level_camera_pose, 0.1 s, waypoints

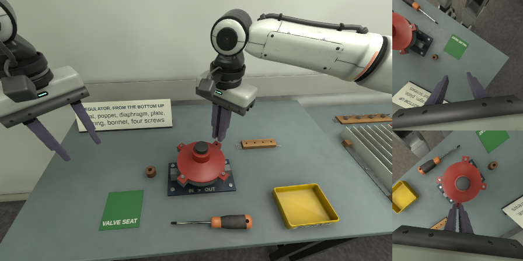R 64 355 328, 1 100 0, -76 1 65, 8. L -267 311 252, 0 100 0, -71 0 -71, 57. Base. Head 0 46. Camera 489, 0 72 70, 100 0 0
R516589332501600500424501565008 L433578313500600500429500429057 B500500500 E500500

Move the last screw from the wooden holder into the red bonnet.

R515592332500600500424500565000 L433578313500600500429500430057 E499500
